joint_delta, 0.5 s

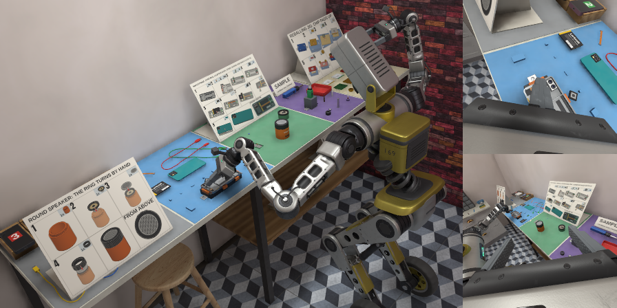R joints 65 63 11 107 -58 97 -2, 325 -287 365, 47 82 -34, 87 -50 0, 110. L joints -3 67 23 114 -151 94 59, 406 581 60, 41 63 -66, 83 -55 0, 0. Torso joints 260. Base. Camera -895 1369 1125, 69 -49 -53, -64 -76 -13

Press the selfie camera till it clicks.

R501500499500500500500500 L640631207488482563791501 B500500500
